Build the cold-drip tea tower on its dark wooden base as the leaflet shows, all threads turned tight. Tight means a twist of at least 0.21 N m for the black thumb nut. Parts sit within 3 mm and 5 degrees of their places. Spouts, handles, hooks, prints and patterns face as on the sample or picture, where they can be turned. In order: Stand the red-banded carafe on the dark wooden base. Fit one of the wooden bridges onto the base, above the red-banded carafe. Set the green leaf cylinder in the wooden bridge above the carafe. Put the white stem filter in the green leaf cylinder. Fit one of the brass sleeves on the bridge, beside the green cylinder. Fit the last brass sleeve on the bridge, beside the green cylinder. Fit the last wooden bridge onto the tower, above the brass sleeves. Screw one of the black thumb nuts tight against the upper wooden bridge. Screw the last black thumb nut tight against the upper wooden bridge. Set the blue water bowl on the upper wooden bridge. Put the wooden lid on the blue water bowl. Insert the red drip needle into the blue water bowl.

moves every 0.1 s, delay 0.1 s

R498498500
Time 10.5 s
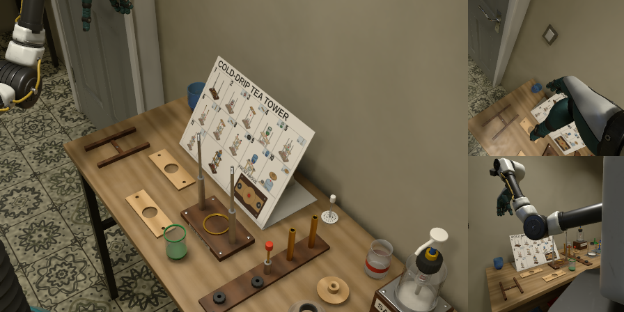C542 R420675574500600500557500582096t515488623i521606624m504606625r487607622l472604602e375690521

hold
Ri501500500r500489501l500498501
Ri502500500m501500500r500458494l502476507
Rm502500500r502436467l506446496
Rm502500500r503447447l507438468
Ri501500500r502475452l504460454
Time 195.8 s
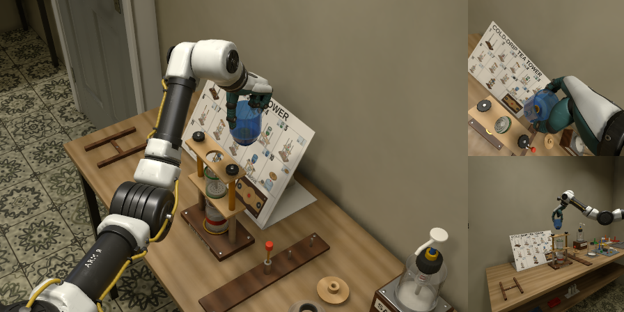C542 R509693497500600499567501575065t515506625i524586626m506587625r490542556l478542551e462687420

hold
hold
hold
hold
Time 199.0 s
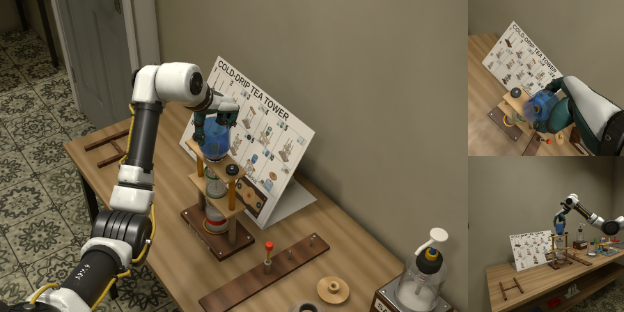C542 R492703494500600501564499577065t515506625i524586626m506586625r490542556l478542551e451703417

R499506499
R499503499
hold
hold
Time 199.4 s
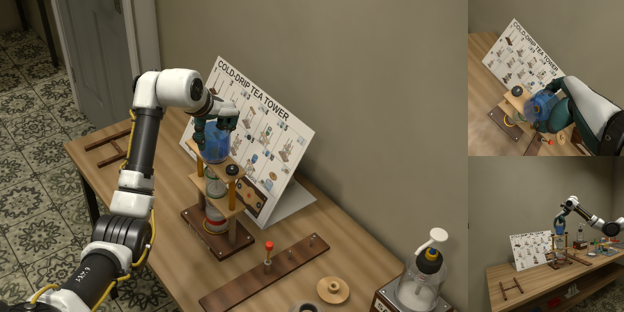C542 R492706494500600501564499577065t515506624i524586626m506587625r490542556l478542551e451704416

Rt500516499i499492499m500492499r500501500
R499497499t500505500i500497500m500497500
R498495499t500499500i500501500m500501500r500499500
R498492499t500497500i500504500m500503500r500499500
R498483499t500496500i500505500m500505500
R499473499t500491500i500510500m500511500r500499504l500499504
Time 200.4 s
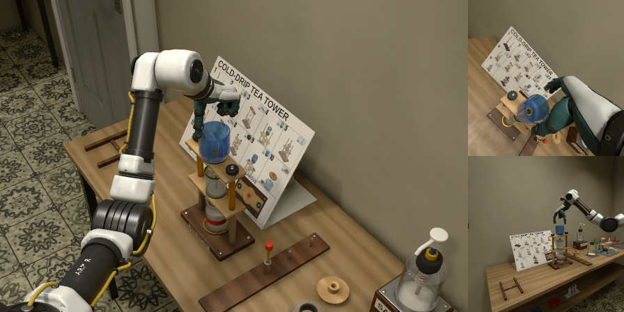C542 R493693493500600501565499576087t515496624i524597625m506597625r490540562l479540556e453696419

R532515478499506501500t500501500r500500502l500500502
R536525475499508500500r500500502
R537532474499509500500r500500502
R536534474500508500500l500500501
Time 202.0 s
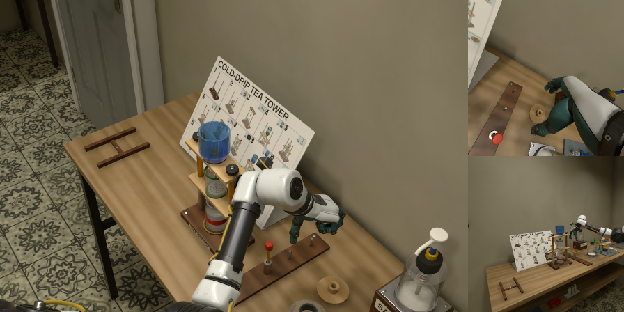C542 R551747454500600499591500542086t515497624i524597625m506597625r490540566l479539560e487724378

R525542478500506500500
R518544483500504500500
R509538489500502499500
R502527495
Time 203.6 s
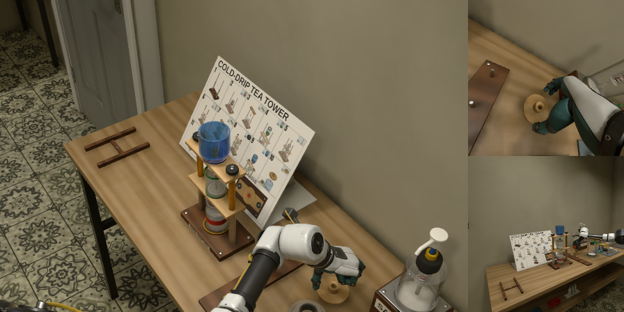C542 R562775446499600500594500534063t515508624i524586626m506586625r490540566l479539560e487726375

R499509499t500511500i500488500m500488500
Rt500510500i500490500m500495500
R498498499t500502500m500495500
R498498499t500502500
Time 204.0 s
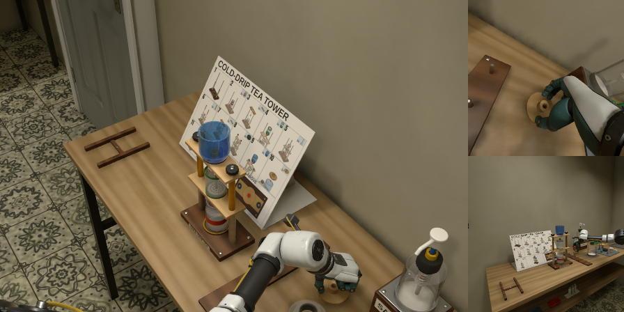C542 R562778446499600500594500534043t515518625i524575626m506576626r490540566l479539560e486727375

Ri500498500m500498500
R499499499t500504500i500495500m500495500
Rt500512500i500487500m500487500
R499499499t500512500i500487500
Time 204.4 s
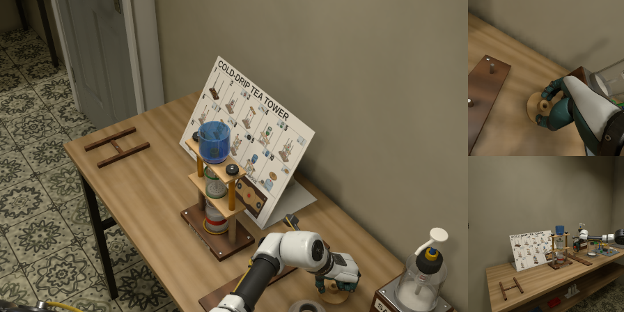C542 R562779446500600500594500534037t515520625i524571626m506572626r490540566l479539560e486727375

Rt500512500i500493500m500494500
Rt500502499i500496499m500495499
Rt500507497i499495498m500496498r500500499l500500499
Rt501514495i498491497m500491496r500500497l500500497
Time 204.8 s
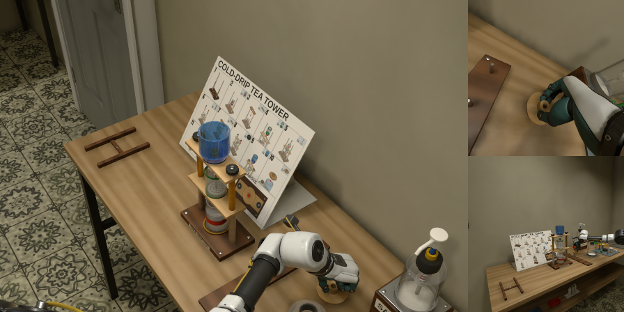C542 R562779446500600500594500534020t515527625i524562626m506563626r490540566l479539560e486727375

R499496499t502521493i498490496m499491495l501500497
R498487499m499491496r500500497
R498475500r500500497l501501497
R495462504500498499500
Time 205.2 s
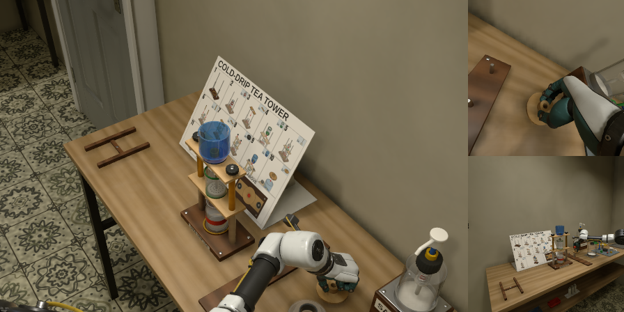C542 R561775446499600500594500534017t515529624i524561625m505561625r490540562l479539556e487726374

R491453508500497499500i498490497r500500497
R484449514499495500500r500500497l500500498
R479451518499493501500
R475452521499491500500r500501497l500500498
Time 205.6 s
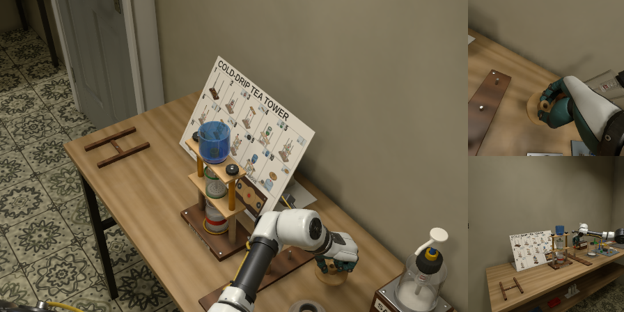C542 R557758450500600500592500539017t515529624i524561625m505562625r491540559l479540554e488724376

R473453521500490500500
R473453521500490500500
R472454520500491501500r499501499l500501499
R471454520500491501500
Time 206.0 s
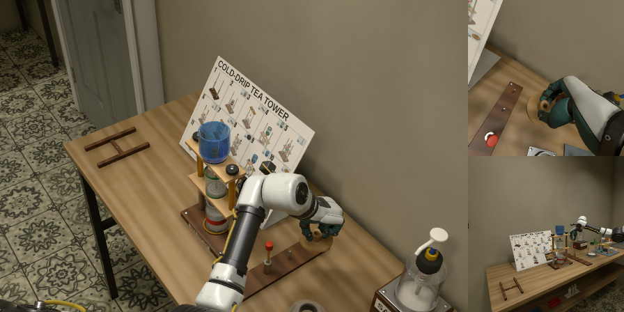C542 R545738460500600499585500552017t515529624i524561625m505562625r490541557l479540552e486721384

R471454520500490500500
R470454521500489500500r500501499l500501499
R470455520500490500500
R470455520500490501500
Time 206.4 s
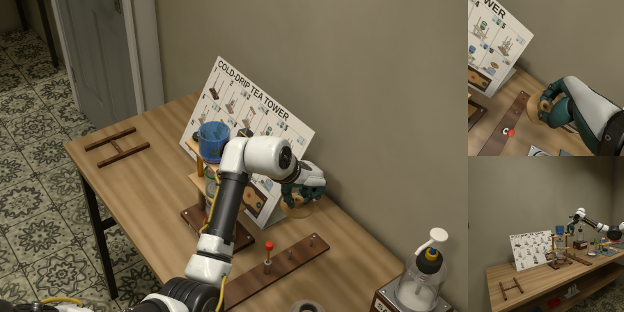C542 R535722467500600499578501563017t515529624i524561625m505562625r490542556l478541551e481715395

R469455519500490501500
R468455520501489500500
R468456520501489500500
R466457520500489500500
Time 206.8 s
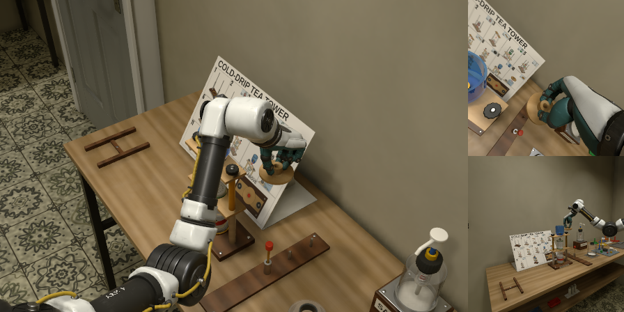C542 R523705476500600500568500573017t515529624i524561625m505562625r490542556l478542551e474705407

R464460520500489500500
R461464521501489500500
R460467522501489500500
R458472523500489500500
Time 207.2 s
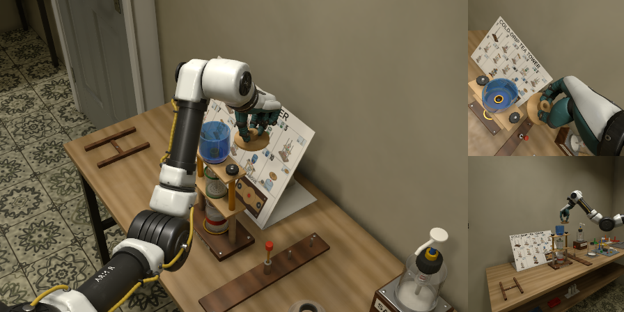C542 R508689485499600500556500583017t515529624i524561625m505562625r490542556l478542551e465694416

R459480522500489500500
R466495517500491500500
R476509511500494500500
R487518505
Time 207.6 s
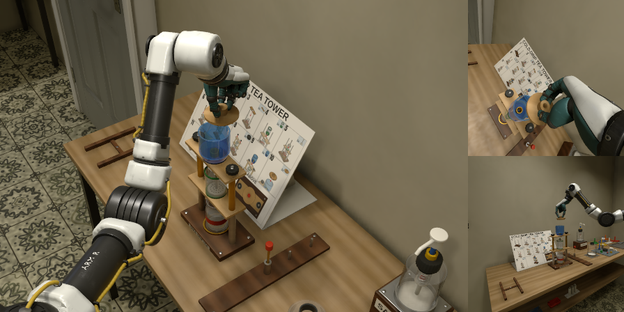C542 R494684493500600500544500590017t515529624i524561625m505562625r490542556l478542551e457691420

R494519501501499500500
R498512499
hold
hold
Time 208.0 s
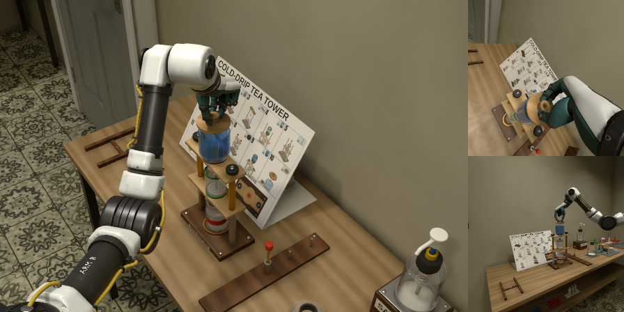C542 R492691494500600500542500591017t515529624i524561625m505562625r490542556l478542551e456695419

hold
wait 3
R499502500t501519495r500501500
R499506500501500501500
R499509500
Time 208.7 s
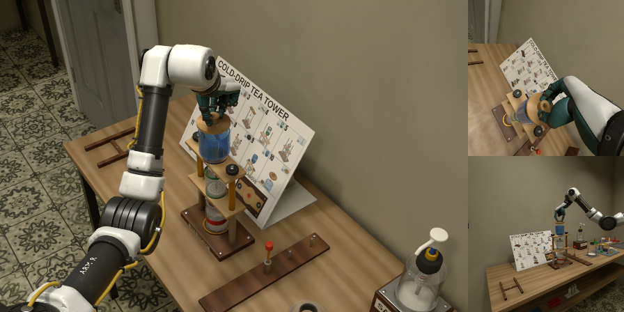C542 R492692494499600500542500591018t515529624i524561625m505562625r490543556l478542551e456696419

R500508499501500500500
R499506499
R498505499
R498503499
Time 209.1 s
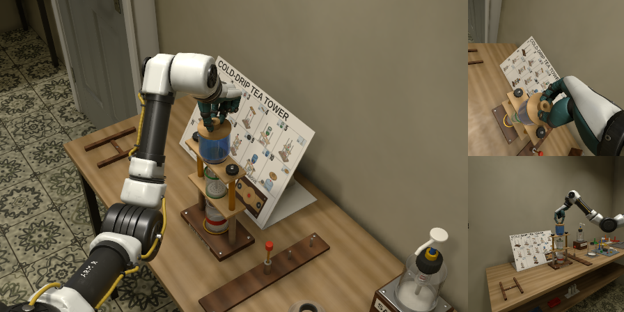C542 R492696494499600502542499591018t514529624i524561625m505562625r490543556l478542551e456699417

R498502499
R499500499
hold
hold
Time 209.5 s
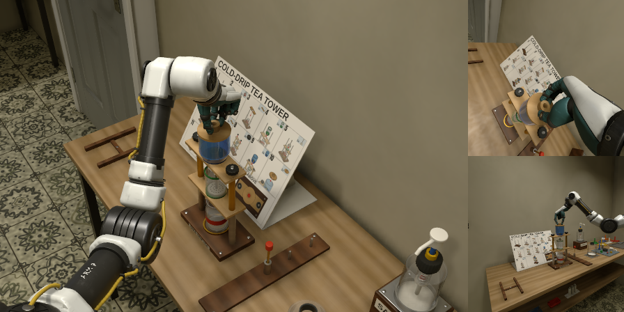C542 R492697494499600502542499591017t514529624i524561625m505562625r490543556l478542551e456700417

R499498500t501510497i499495498m500496498
R499497500t501500500i500499500m500499500
R498496499t500498500i500502500m500502500
R498492499t500496500i500504500m500504500
R498484499t500491500i500512500m500511500r500499502l500499501
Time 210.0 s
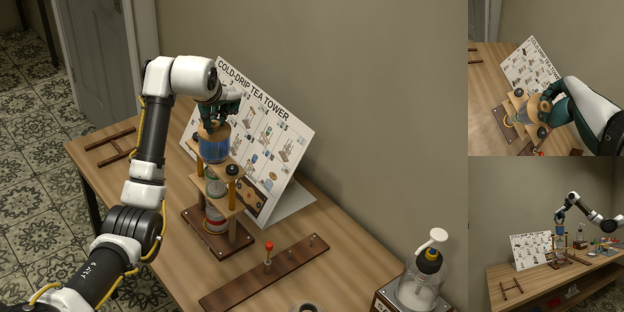C542 R492697495499600501542499591021t515526625i524562625m505563625r490543556l478542551e456699418

R499476498t500489500i500514500m500512500r500500504l500498505
R503473497500501500500t500493500i500510500r500499505l500499504
R508475495500503500500t500498500i500504500m501504500r500499503l500499503
R517490491501506500500r500497504l501499504
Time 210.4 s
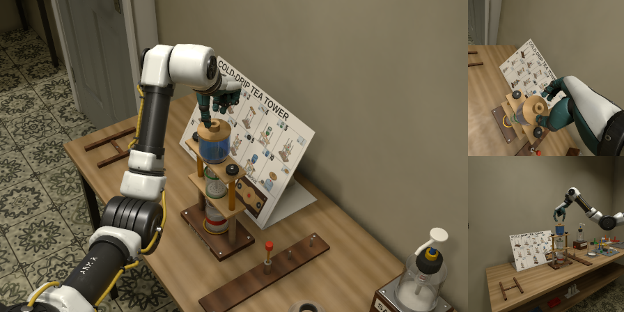C542 R493688494499600501543499590043t514517624i524576625m506575625r490542560l478540555e458692420

R525507487501508500500r500498504l501499504
R531523482500511500500r500499505l501500504
R530531479500512500500r500500502l500500502
R526537475500513499500r500500502
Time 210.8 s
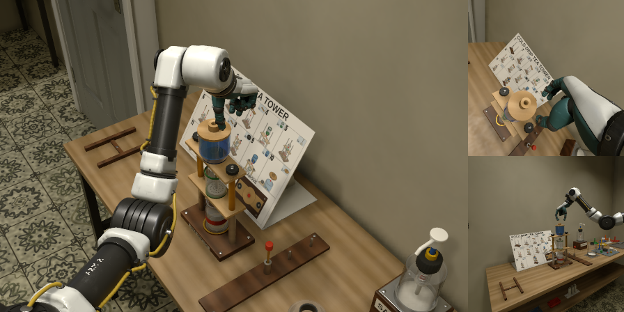C542 R504693489499600502554499584043t514518625i524576626m506576625r490540565l479539559e464699415

R522539472500513499500
R519539470500512499500
R517538468499511500500
R516537467499511500500
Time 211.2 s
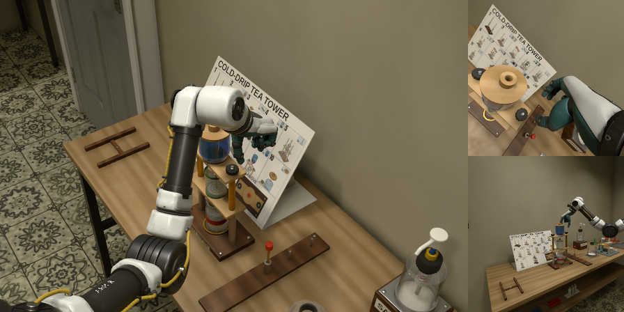C542 R513709478500600503568498573043t514518625i524576626m506576625r490540566l479539559e469715403

R516538466498510500500
R515538467498510500500
R513539468499509500500
R510542474499507500500
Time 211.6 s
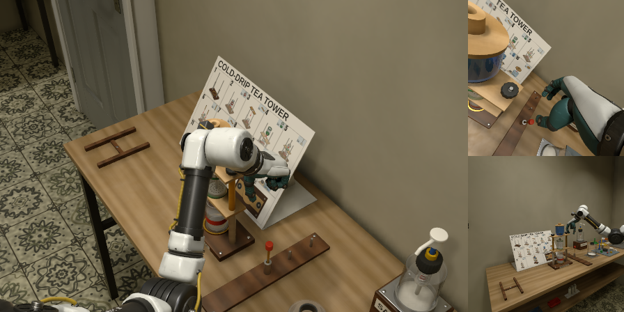C542 R521727463500600501579500561043t514518625i524576626m506576625r490540566l479539559e475726388

R507543481499505500500
R503536490
R500525496
R498512499
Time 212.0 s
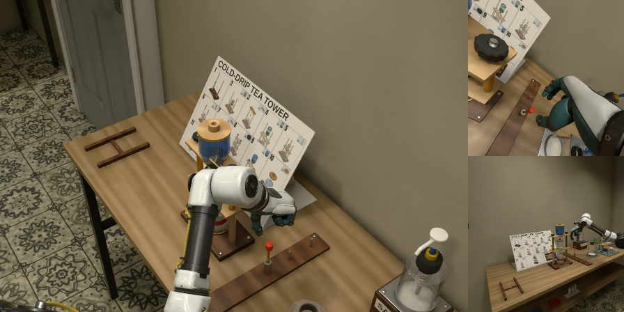C542 R523742457500600500582500558043t514518625i524576626m506576625r490540566l479539559e475733378

hold
hold
R499498499
hold
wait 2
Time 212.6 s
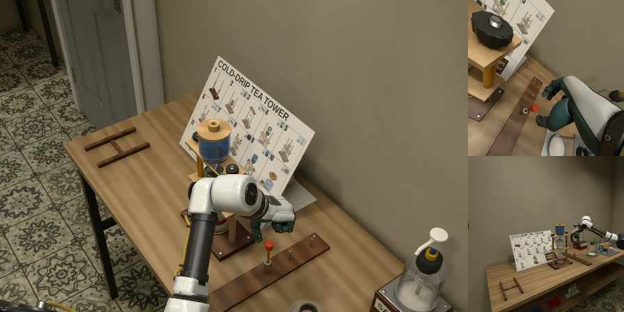C542 R523744457500600500582500558043t514518625i524576626m506576625r490540566l479539559e475733378

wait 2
R499505500t501506500i500495500m500495500
R500513501500501500500
R500519501i500495500m500495500
R499519501t500504499r500500499
R498517499t500509498i500495499m500496499r500500498l500501498
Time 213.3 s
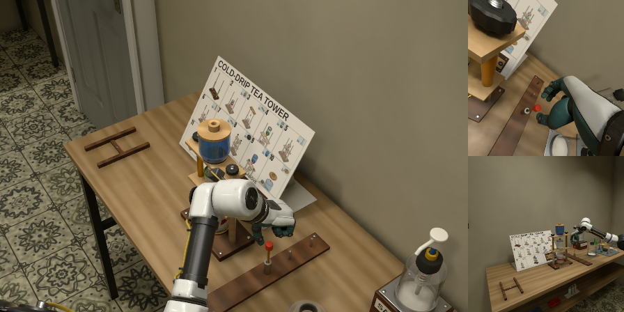C542 R524750458500600499582500557032t515523625i524571626m506570625r490540566l479539559e473735377

R498513499t500502500i500498500m500499500r500500499l501500500
R499507499t500498501i499500500r500500501
Ri500502500l500500501
hold
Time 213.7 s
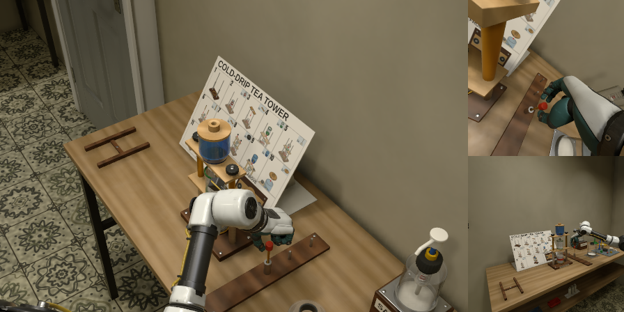C542 R523756458500600499582500557028t515526624i523569625m506569625r490540566l479539559e472736375

Rt500499500
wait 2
R499499499t500506500i500496500m500495500
R499500499
Rt500506500m500495500
Rt500505500i500496500m500495500
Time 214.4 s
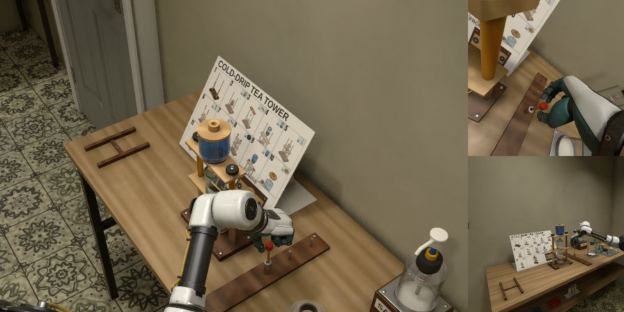C542 R523756458500600500582500557022t515529625i524566625m506565625r490540566l478539559e472736375

Rt500505500i500496500m500495500
Rt500505500i500496500m500495500
Rt500505500i500496500m500495500
Rt500500499i500496500m500500499
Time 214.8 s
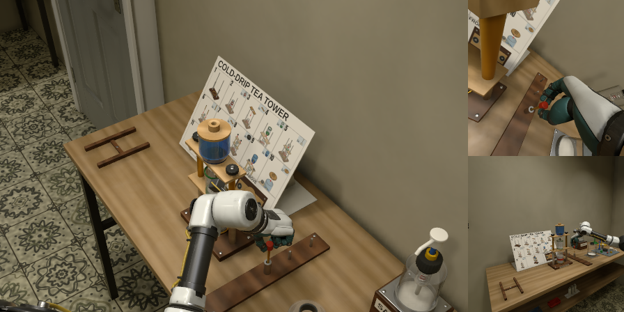C542 R523756458500600500582500557013t515533625i524562625m507561626r490540566l478539559e472736375

R499497500i500496500m500500499
R499495500
R499486500t500511497i499498499m500494498r500500499
R499476499t501518495i499496498m499492497r500500497l501500497
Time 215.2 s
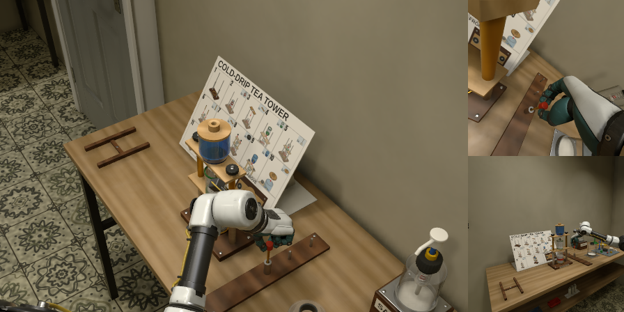C542 R523754458500600500582500557012t515532624i524559625m507560625r490540566l478539559e473735376

R499468499t501516496m499493498
R498464500t501515496i499494498m499492497r500500497
R498458503500499500500m500491497r500500497l501500498
R497452508500497499500m500490496l500500498
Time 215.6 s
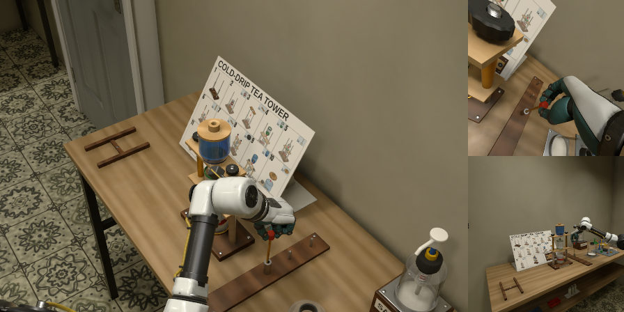C542 R523743458500600500582500557009t516536624i524560625m506560626r491540563l479539557e475731380

R496448514501495499500t501515495i499493498r500500497l500500498
R494448519501494498500r500500497l500500498
R492449522500493498500t501516495l500501498
R491449523500493498500t501516494m500490495r500501497l500501498
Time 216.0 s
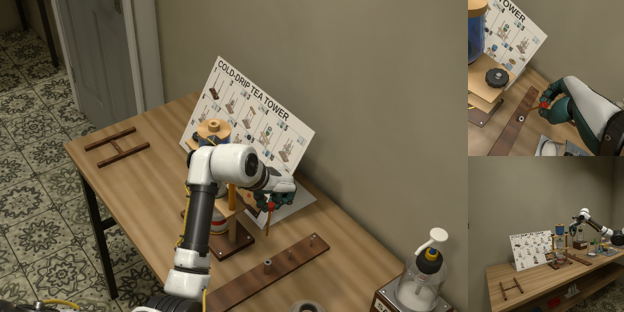C542 R522723465502600501578498563009t516535624i524559625m506560626r491540560l479539554e474722394

R491449524500492498500t501517494m499489495l500501498
R490449523501492498500i498493497
R488449522501492498500m499489495r499501499l500501499
R487449521501492498500t501517494l500501499
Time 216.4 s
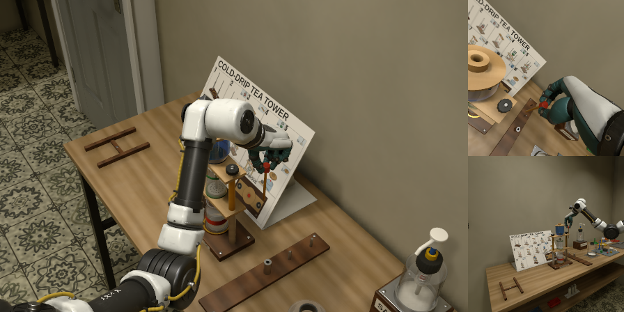C542 R519702475504600501570496571009t516536624i524559625m505560626r491541557l479541552e471707408

R484450520500491499500t501518494r499501499
R481450520501491499500m500489495r500501499
R478451518501491499500t501519493i498492497
R475452516500491500500r500502499
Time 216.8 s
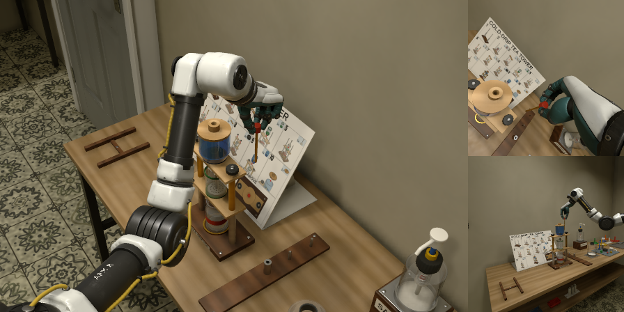C542 R512683484506600502561495579009t516536624i524559625m506560625r490542556l478542551e466690417

R472453515500490501500m500488494
R469455516501490501500
R468461514501491501500
R468469513501492500500
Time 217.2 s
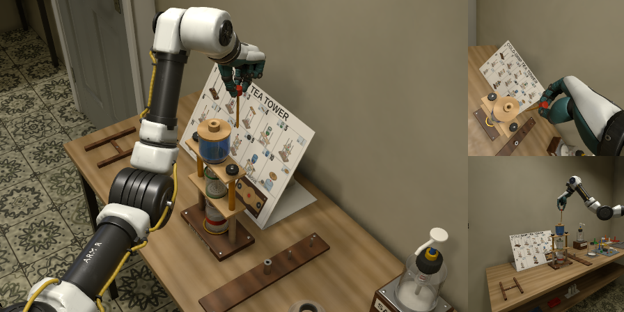C542 R501665490504600503549495587009t516536624i523559625m506560625r490543556l478542551e460674422

R474486510500494500500
R482502506500496501500
R490515503
R496518500
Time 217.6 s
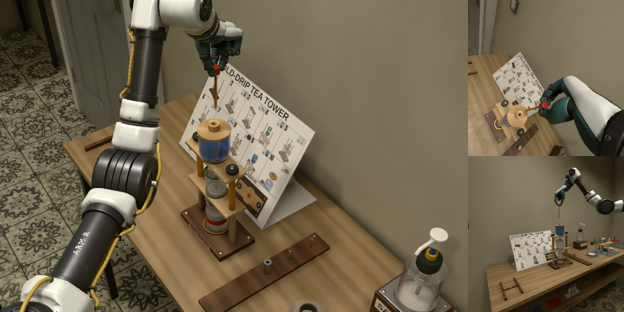C542 R492661494503600503542496590009t516536624i523559625m506560625r490543556l478542551e456673423

R499512499
hold
hold
hold
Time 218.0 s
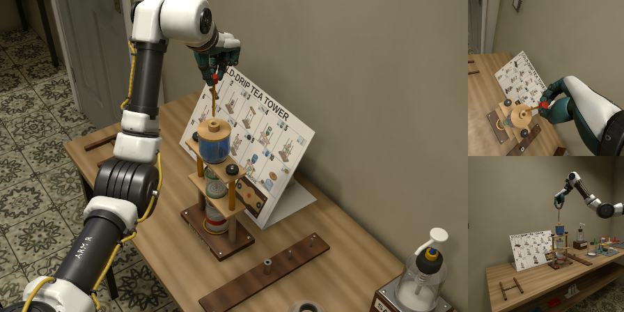C542 R492666495503600504543496590009t516536624i523559625m506560625r490543556l478542551e456676423

hold
R498498499
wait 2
R498499498499500499500
R498500498498500499500t500519493i499492497m499487494
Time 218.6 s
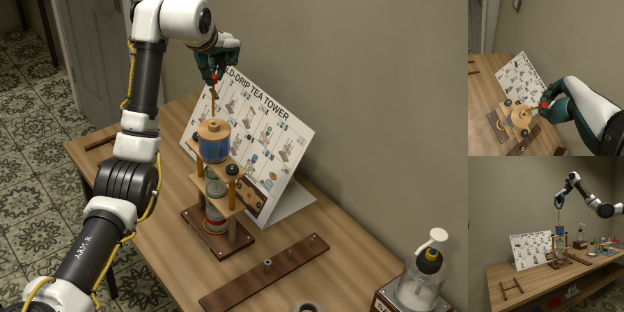C542 R492666494503600503543496590009t516536624i523559625m506560625r490543556l478542551e456676423

R498501499497500499500
R498501499497500499500
R498503498497500499500
R498506498
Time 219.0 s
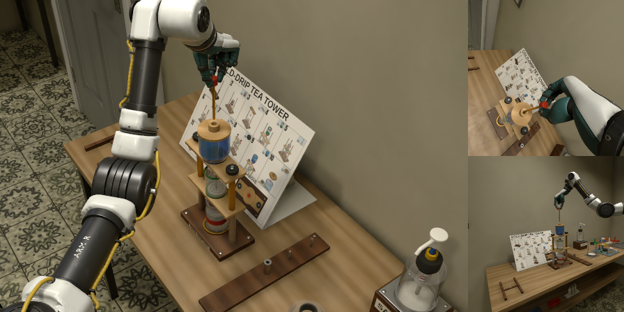C542 R492667494504600499543499590009t515536624i524559625m506559625r490543556l478542551e455675424

R498507499
R499505499
R499501499
hold
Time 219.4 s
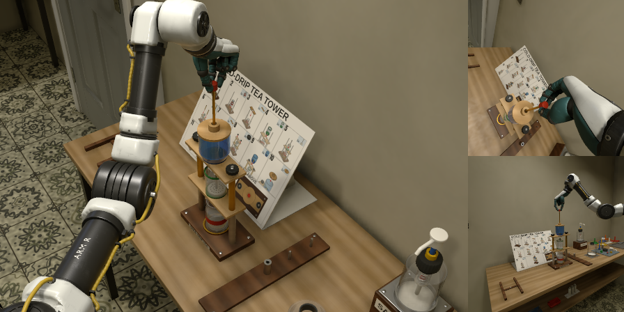C542 R492670494504600498543500590009t515536624i524559625m506559625r490543556l478542551e455677423

hold
R498507499
R498516499
R498527499
R499531499
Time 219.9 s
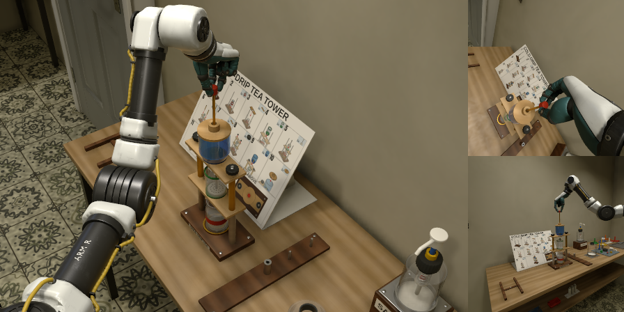C542 R492675494504600498543500590009t515536624i524559625m506559625r490543556l478542551e455683423

R499534499
R499532499
R498524499t499518493m500487493
R498515499
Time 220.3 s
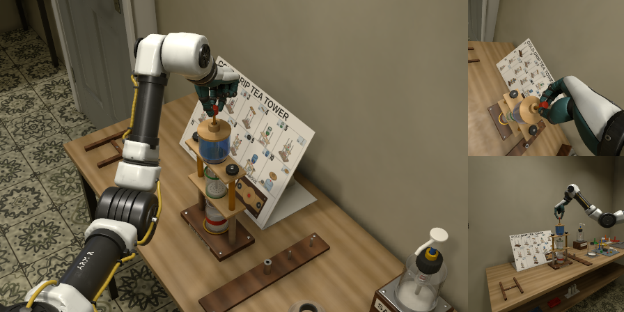C542 R492689494504600498543500590009t515536624i524559625m506559625r490543556l478542551e454694420

R498507499
R498503499
hold
hold
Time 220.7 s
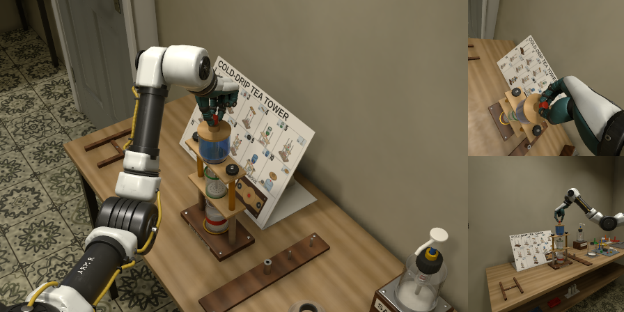C542 R492692494504600499543499590009t515535624i524558624m506559625r490543556l478542551e454696419

R499498499t500514495i499495498m500490495
R499497499t500505499i500498500m500496499
R499495499t500499500i500501500m500501500
R498493499t500497500i500503500m500503500
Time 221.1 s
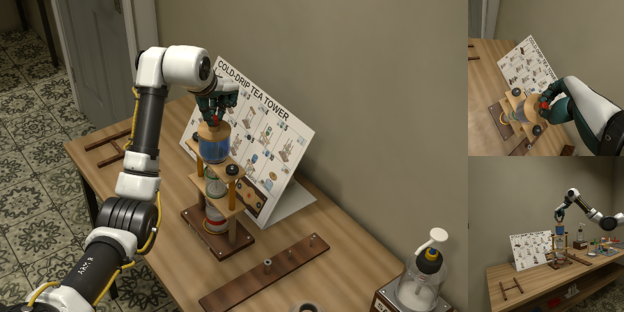C542 R492692494504600498543500590012t515533625i524559625m506561626r490543556l478542551e454695419

R498486499t500496500i500505500m500505500
R498479499t500484499i500515500m500515499r500498504l500499504
R499470499t500486500i500514501m500513500l500499503
R499467499t500490500i500510501m500509500r500498507l501498506
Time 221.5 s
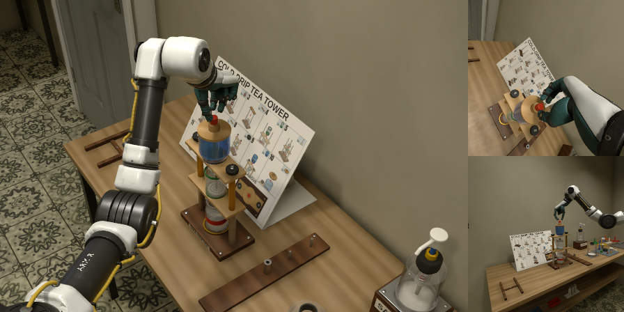C542 R492685494504600498543500590035t515522624i524571625m506572625r490542559l478541553e454690421

R499470499m500502500r500500504l500499503
R498479498r500500504l500500503
R498489498t501501500r500500502l500500502
R498494499r500500502
